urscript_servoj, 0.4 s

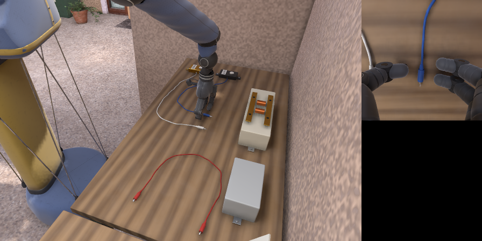R joints 91 21 -125 82 -56 5 86, 835 -123 15, 0 1 -100, 40 92 0, 43, tips 0 -33 158, 15 32 160, -15 32 160. Torso joints 816. Camera 748 -1027 707, -1 77 -63, 100 2 1
servoj([1.5893, 0.3617, -2.1763, 1.4317, -0.9736, 0.0927, 1.5093])
rq_move(182)
set_thumb([0.000, -0.033, 0.158])
set_index([0.015, 0.032, 0.160])
set_middle([-0.015, 0.032, 0.160])
set_torso([0.816])

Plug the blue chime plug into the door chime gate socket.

servoj([1.5761, 0.3525, -2.1773, 1.4144, -0.9748, 0.0877, 1.5130])
set_thumb([0.000, -0.034, 0.158])
set_index([0.015, 0.033, 0.160])
set_middle([-0.015, 0.033, 0.160])
